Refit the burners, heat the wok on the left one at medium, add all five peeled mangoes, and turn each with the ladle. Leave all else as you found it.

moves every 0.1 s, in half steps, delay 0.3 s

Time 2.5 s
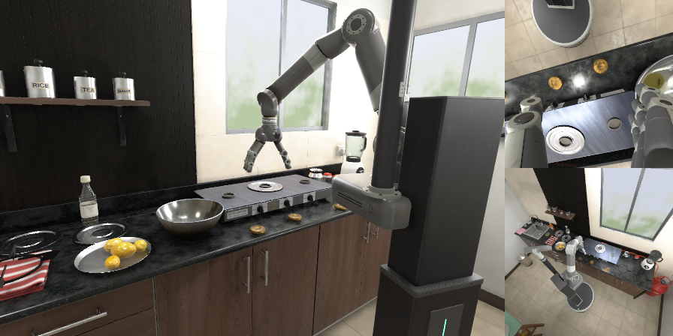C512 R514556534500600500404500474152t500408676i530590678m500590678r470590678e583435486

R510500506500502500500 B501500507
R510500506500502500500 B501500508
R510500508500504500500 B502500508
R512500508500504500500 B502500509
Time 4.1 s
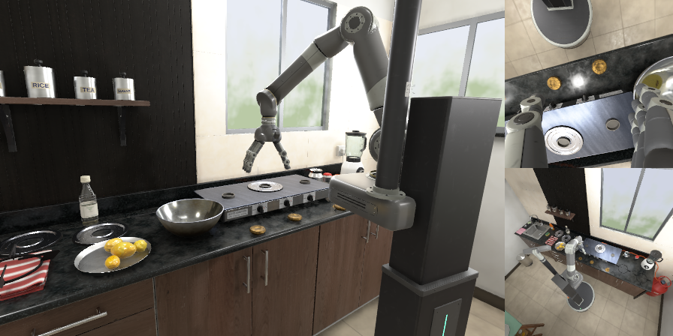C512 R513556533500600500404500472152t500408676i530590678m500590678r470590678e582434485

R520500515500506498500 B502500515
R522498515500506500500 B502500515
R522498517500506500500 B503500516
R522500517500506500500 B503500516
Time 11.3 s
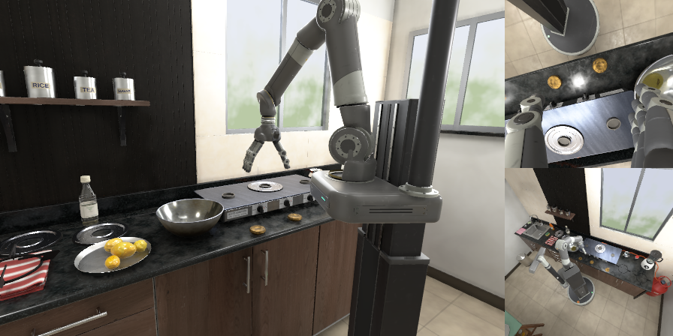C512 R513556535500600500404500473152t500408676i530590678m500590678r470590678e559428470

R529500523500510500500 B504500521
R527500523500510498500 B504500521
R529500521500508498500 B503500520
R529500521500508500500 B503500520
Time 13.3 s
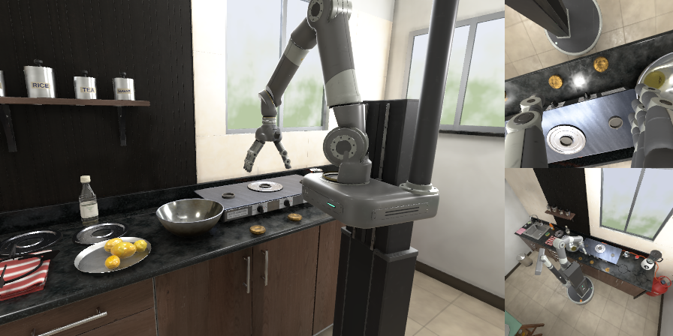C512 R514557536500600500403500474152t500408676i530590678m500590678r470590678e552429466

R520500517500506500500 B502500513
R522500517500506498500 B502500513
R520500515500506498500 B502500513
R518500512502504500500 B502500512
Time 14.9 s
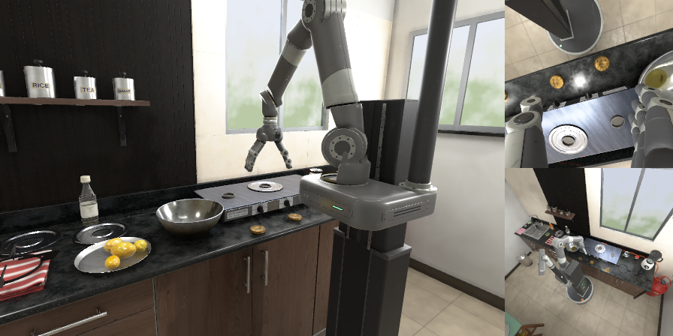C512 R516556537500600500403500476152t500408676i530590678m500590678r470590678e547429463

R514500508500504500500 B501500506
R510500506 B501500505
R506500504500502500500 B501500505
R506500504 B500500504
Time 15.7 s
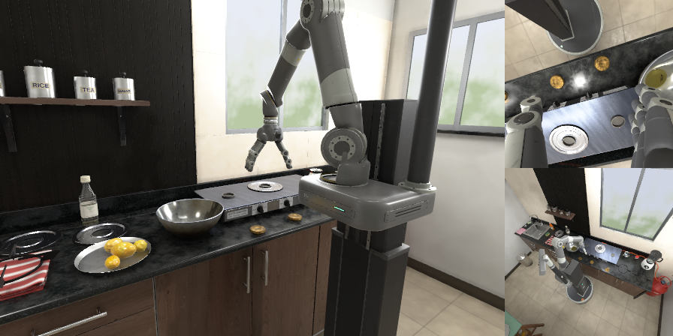C512 R516556537500600500403499476152t500408676i530590678m500590678r470590678e546429463

R504500502 B500500502
R504500502500502500500
R502500502
R504500502
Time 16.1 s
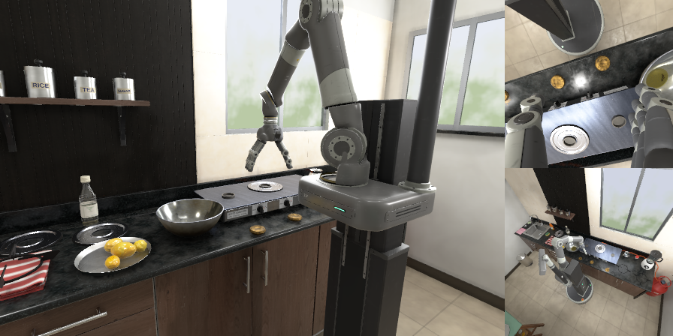C512 R516557537500600500403500477152t500408676i530590678m500590678r470590678e545430463

hold
hold
hold
B501500501
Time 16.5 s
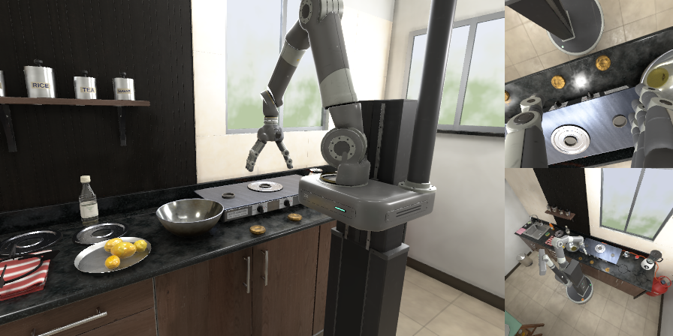C512 R517557538500600500403500477152t500408676i530590678m500590678r470590678e545430463

B509500508
B524500520
B538501532
B547502541
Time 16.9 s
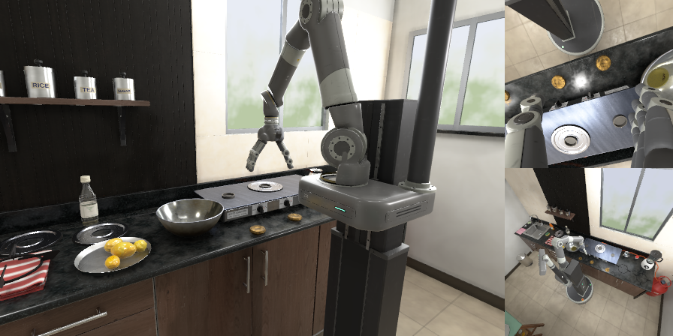C512 R517557538500600500403500477152t500408676i530590678m500590678r470590678e545430463

B548502541
B542501535
B531501525
B516500513
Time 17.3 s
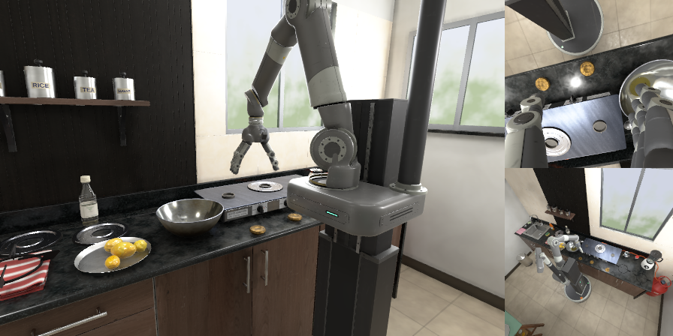C512 R497557523500600499405500469152t500408676i530590678m500590678r470590678e532430452

B510500499
B520500487
B535500479
B546499475
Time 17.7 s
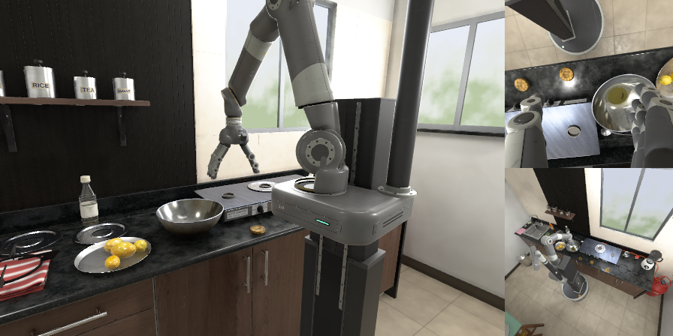C512 R480557508501600500408501461152t500408676i530590678m500590678r470590678e521430440

R496500498 B549499473
B544499476
B533500482
R502500500 B518500491
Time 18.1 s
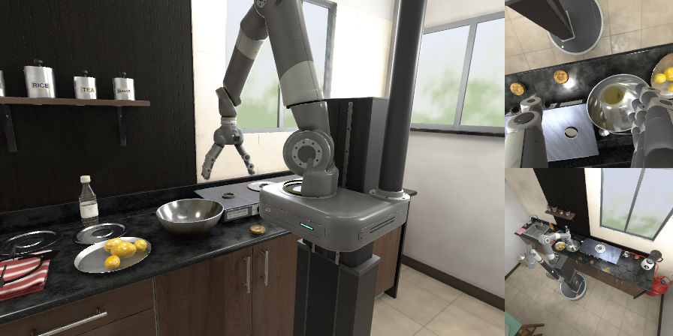C512 R473557504500600500406500466152t500408676i530590678m500590678r470590678e510430433

hold
hold
hold
hold
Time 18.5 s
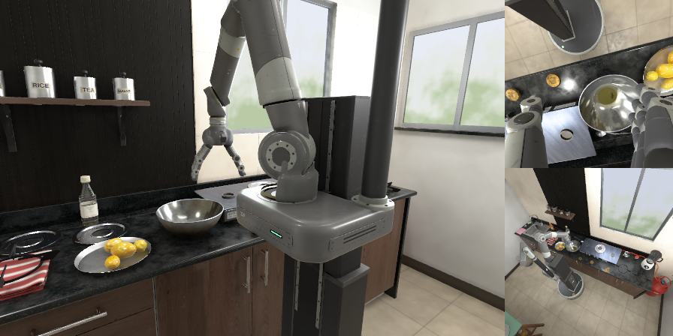C512 R465557499500600500404500472152t500408676i530590678m500590678r470590678e499430426

hold
hold
hold
hold
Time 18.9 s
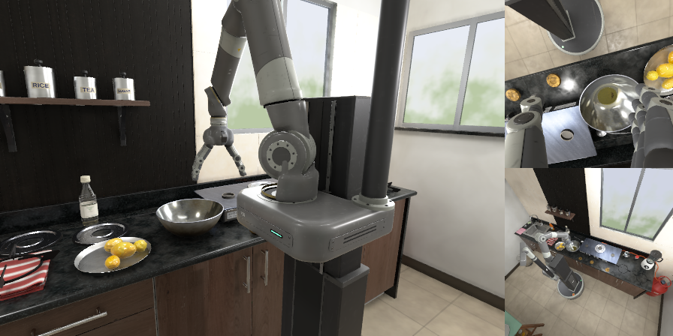C512 R466557499500600500404500472152t500408676i530590678m500590678r470590678e499430426

Ri500501500r500501500
Ri500507497r500507497
Ri500517491r500517491
Ri500522487r500522487
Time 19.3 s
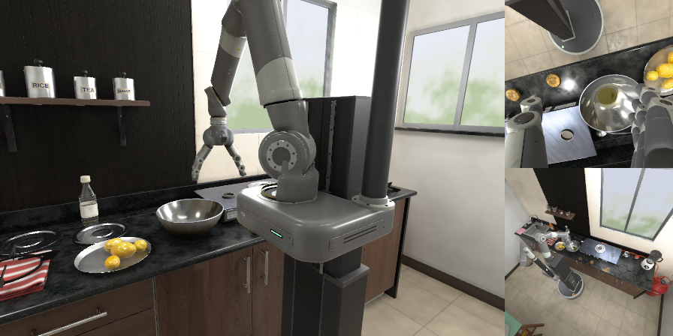C512 R466557499500600500404500472152t500408676i530590678m500590678r470590678e499430426

Ri500517490r500517490
Ri500516489r500516489
Ri500511492r500511492
Ri500510492r500510492
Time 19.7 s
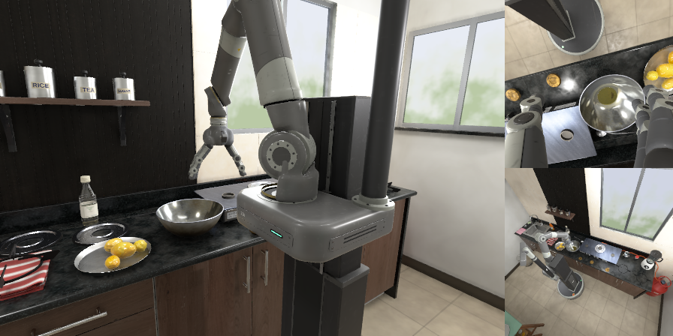C512 R466557499500600500404500472152t500407676i530601673m500590678r470601673e499430426

hold
R494500500500498500500t500505500m500495500
R472500499500492500500t500512500m500488500
R444502496500486500500t500511500m500489500
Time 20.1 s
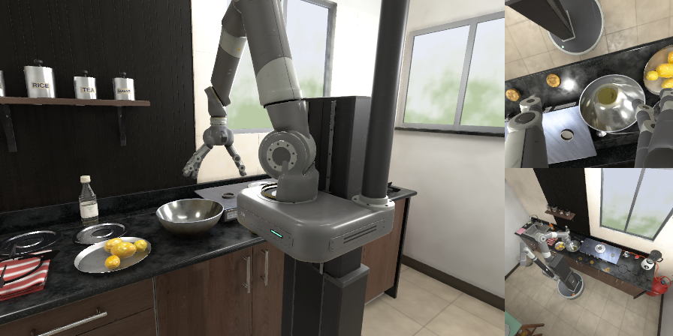C512 R466557499500600500404500472152t500407676i530622659m500590678r470622659e499430426

R410504496500478500500t500510499m500490499
R388504495500470500500t500508499m500490499
R376504495500466500500t500507500m500489500
R372504493500466502500t500507500m500488500
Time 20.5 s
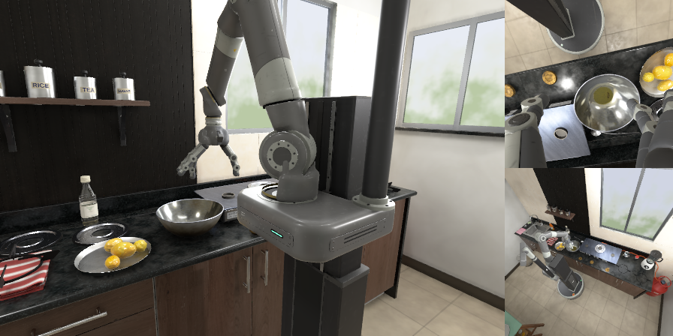C512 R460557499500600500406500466138t500417677i530625657m500579679r470625657e496431427

R372504493500466502500t500507500m500488500
R370504494502466502500t500507500m500488500
R370504494502466502500t500508500m500488500
R372502493500466502500t500508499m500488500
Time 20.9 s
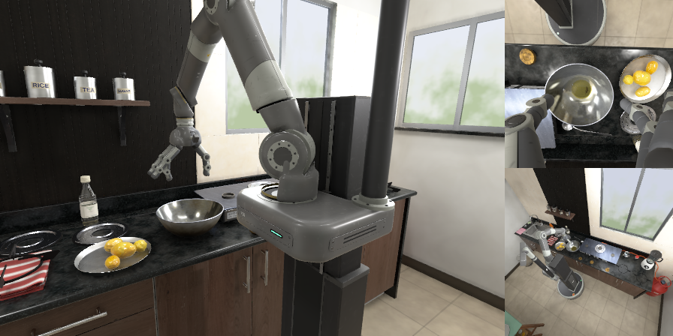C512 R433558497501600499417500444117t500426676i530625657m500566678r470625657e481436429

R378502495500468502500t500509500m500495500
R390504495500470502500t500509500m500495500
R416504496500478502500t500510500
R446502499502486504500t500510500
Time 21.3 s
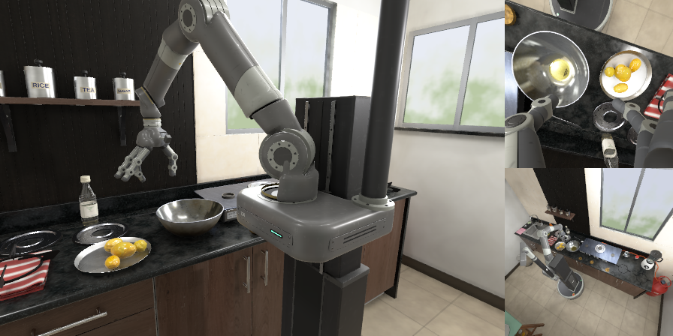C512 R404558496501600500435501424094t500434676i530625657m500552678r470625657e465445433

R476498501t500509500
R496498500500498502500i500497502m500487499r500497502
Rt500503500i500501500m500499500r500501500
Rt500506499i500499501m500492499r500499501
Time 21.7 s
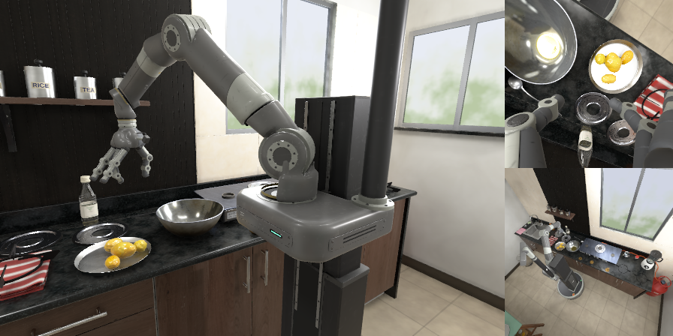C512 R385559495501600500450501414079t500445676i530625657m500547678r470625657e455455436

Rt500501500i500502499m500506501r500502499
Rm500505500
Rt500499500
hold
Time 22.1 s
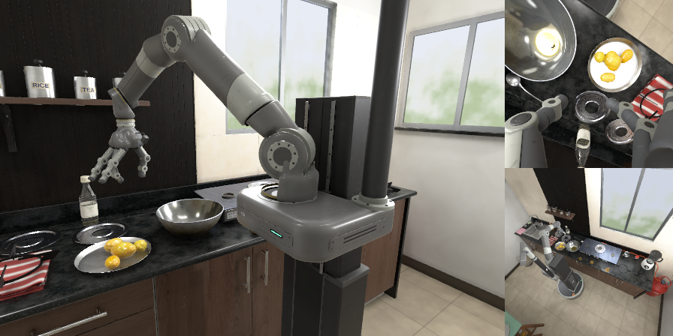C512 R384559495500600500451500413067t500451676i530624657m500542678r470624657e455455436

R500502502500506500500m500501500
R494510510500526500500
R490518518500546500500
R485524522500556500500
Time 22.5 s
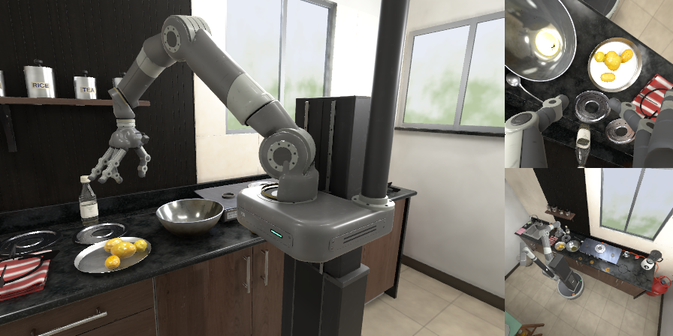C512 R384559495500600500451500413071t500451676i530625657m500546678r470625657e455455436

R485526522500560502500
R487524522500562502500e472530497
R487522520500562502500
R488522518500560502500
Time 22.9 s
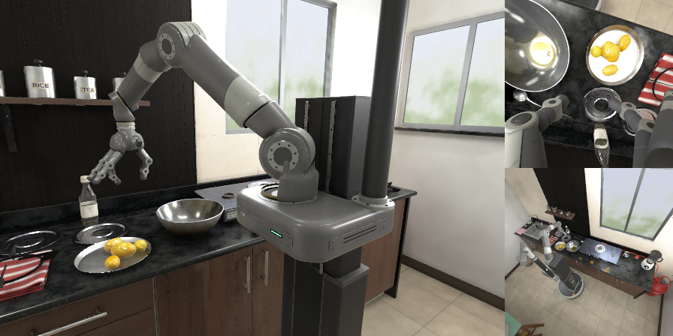C512 R382563498500600500426500432072t500451676i530625657m500546678r470625657e451459437

R490520518500560500500
R492518516500560500500
R492518514502560502500
R492516514502560502500
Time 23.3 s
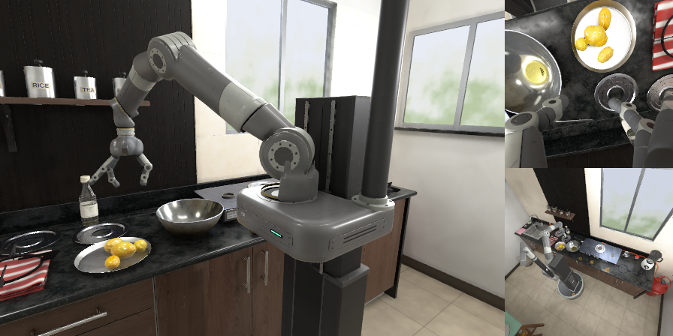C512 R379568503499600500403499475072t500451676i530625657m500546678r470625657e445466437

R492514514500560502500
R492514514500560500500
R492516514500560500500
R490518516502560502500
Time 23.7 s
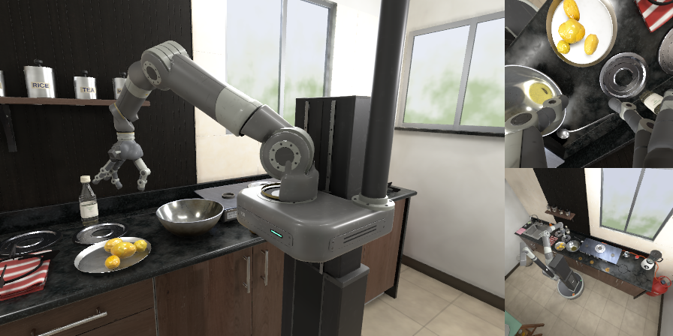C512 R377572506499600500403499522072t500451676i530625657m500546678r470625657e441472437

R490520518502562502500e480536497
R490520518500560502500e480540499
R490520516500560500500
R490518516500560500500
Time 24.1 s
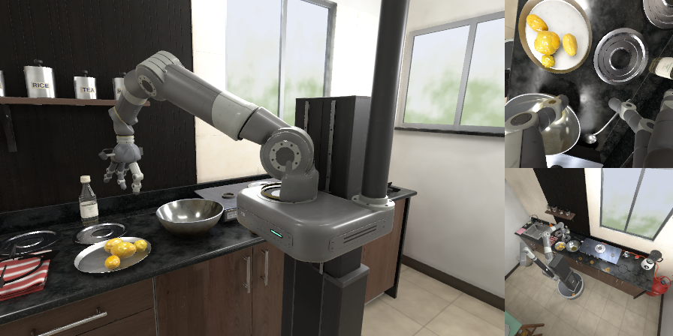C512 R375576510499600501424499565072t500451676i530625657m500546678r470625657e437479437

R492516514502560502500
R492514514502560502500
R492514512500560502500
R492516514500560500500
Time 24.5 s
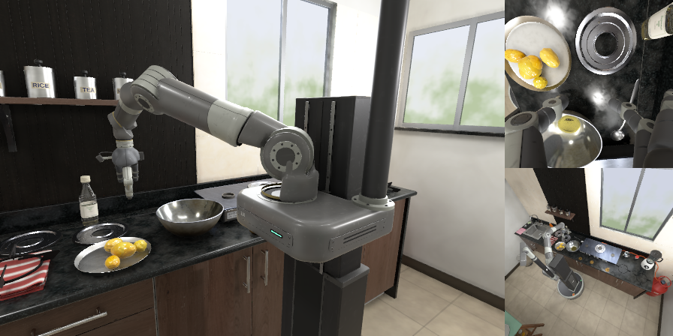C512 R372580513500600501463499593072t500451676i530625657m500546678r470625657e433488438

R492518516502562500500
R490518516502562500500
R490520518500560502500
R489522522500560502500
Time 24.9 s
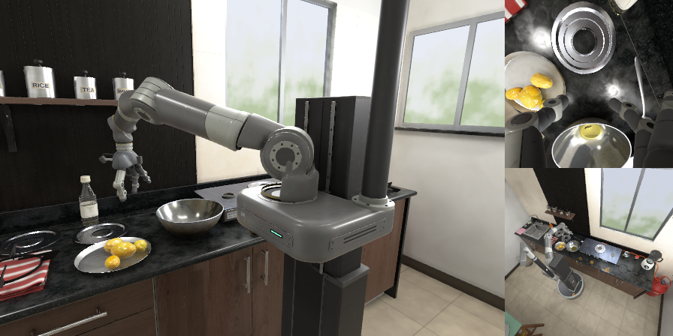C512 R371583516500600502503498600072t500451676i530625657m500546678r470625657e431495439

R487524520500560500500
R485526522502560500500
R485526524502560502500
R487524522500556502500
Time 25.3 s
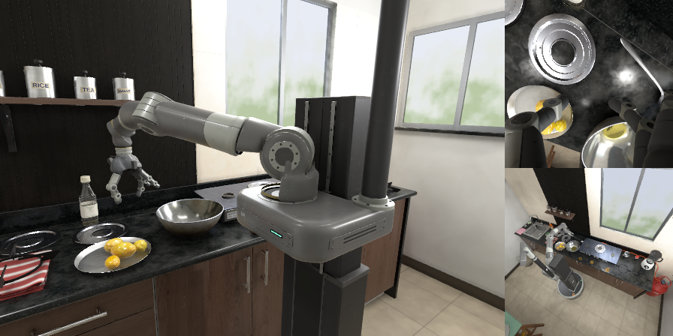C512 R368588520501600502555498584072t500451676i530625657m500546678r470625657e430504444

R492518518500546502500
R494510510500526502500
hold
hold
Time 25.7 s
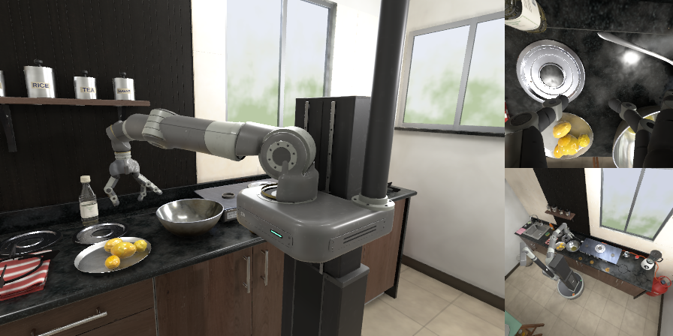C512 R365593525503600502586497550072t500451676i530625657m500546678r470625657e432515454

hold
B505500499
B518500497
B531500494
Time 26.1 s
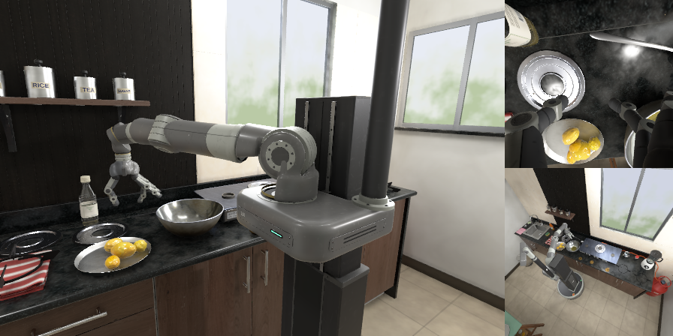C512 R364595526502600501592498540072t500451676i530625657m500546678r470625657e434518457

B535500492
B528500492
B514500495
hold
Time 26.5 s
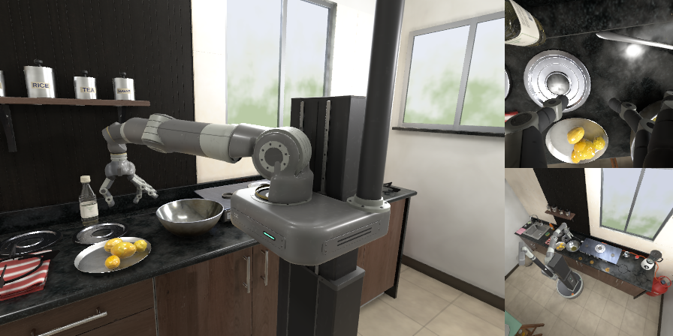C512 R359595523502600501592498540072t500451676i530625657m500546678r470625657e428517453

hold
hold
hold
hold
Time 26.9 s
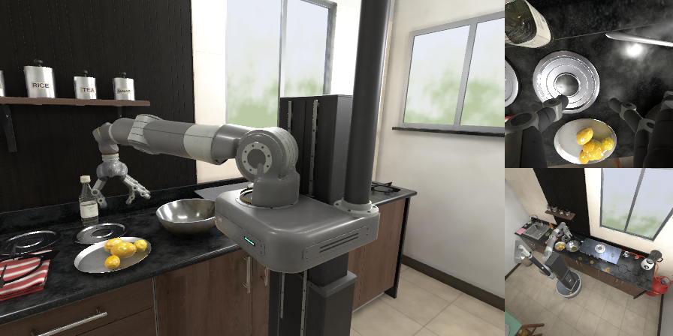C512 R354595522502600501592498538072t500451676i530625657m500546678r470625657e422517451

hold
hold
hold
hold
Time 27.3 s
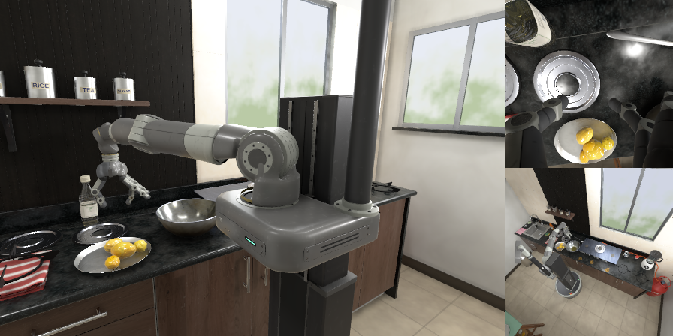C512 R354595521502600501592498539072t500451676i530625657m500546678r470625657e422517450

hold
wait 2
R502524498
R504550496500498500500
R508572496
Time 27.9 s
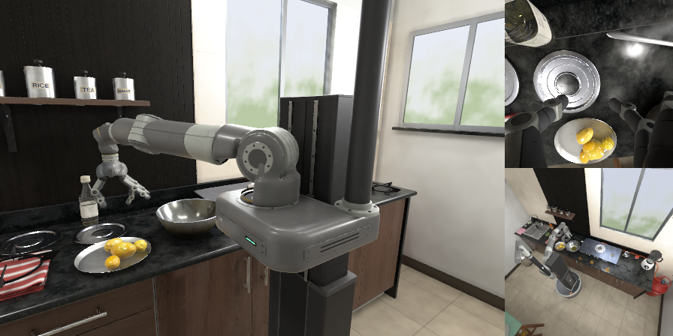C512 R354595521502600501592498539072t500451676i530625657m500546678r470625657e422517450

R508578496500498500500
R506574496
R502560498
R502552498
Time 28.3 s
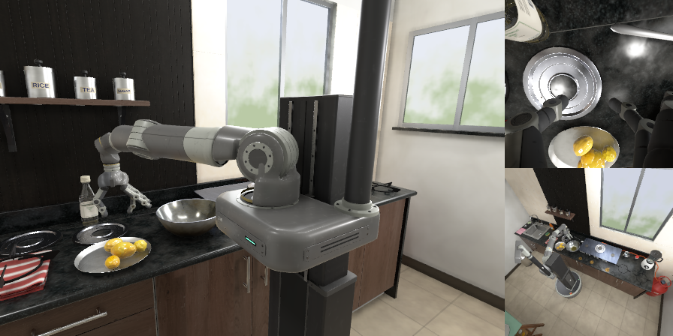C512 R355607520502600501592498540072t500451676i530625657m500546678r470625657e421521449

R500542498
R498522500
R500506500500500500500
hold
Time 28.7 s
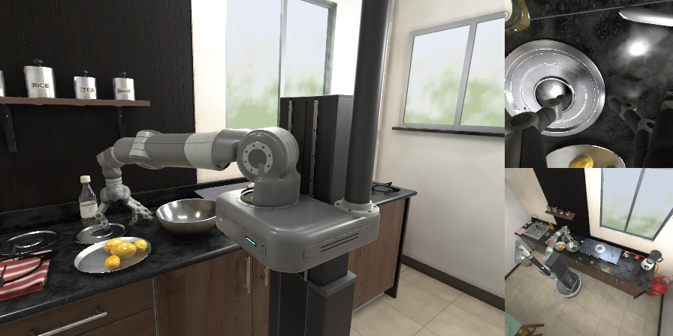C512 R356620520502600501592497540072t500451676i530625657m500546678r470625657e422529450

hold
R500502500
R500504500
R502506500t500502500m500497500
R502508500t500509499i500497502m500486498r500497502
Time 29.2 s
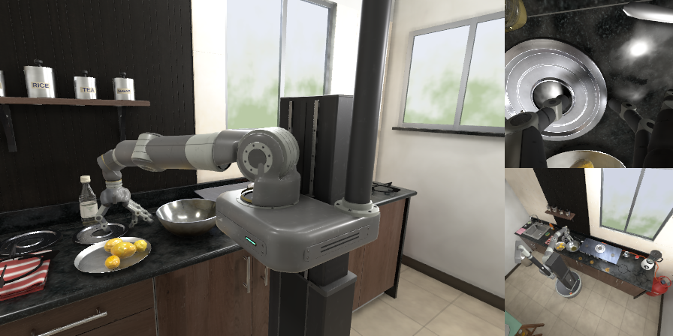C512 R356622520502600501591498540072t500451676i530625657m500546678r470625657e423531451

Rt500516497i500494505m500475495r500494505
Rt500524495i500493506m500467490r500493506
R504508502t500516497i500492506m500483495r500492506
Rt500508497i500492506m500493497r500492506
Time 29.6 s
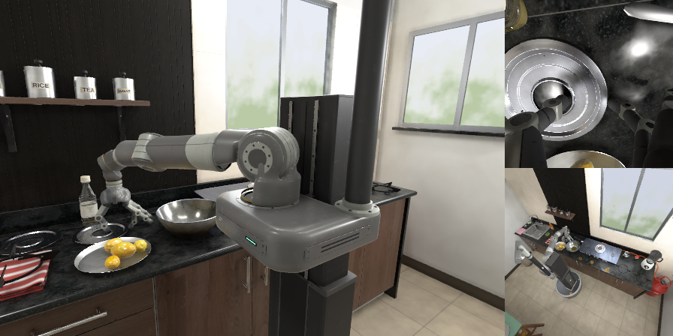C512 R355622519501600501591498541066t500452675i530624658m500542678r470624658e423531451

Rt500509497i500492505m500492496r500492505
R504508500i500493505m500490496r500492505
Rt500510496i500493504m500489495r500493504
Rt500511496i500495503m500488495r500495503
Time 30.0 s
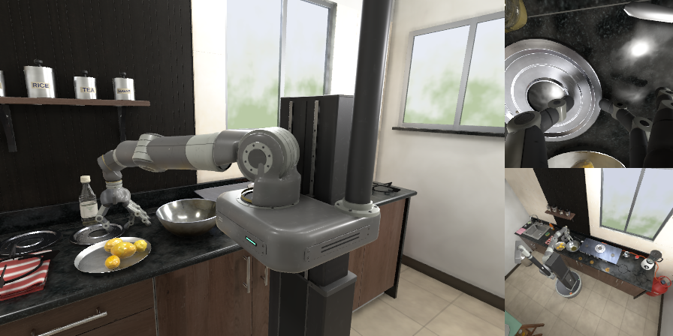C512 R355622520501600501591498540043t500462674i530614665m500528674r470614665e423532452

R504504500t500512496i500496502m500487495
Rm500486494r500498501
R502504500t500513496i500498501m500484494r500498501
Rt500514495i500498501m500483493r500498501
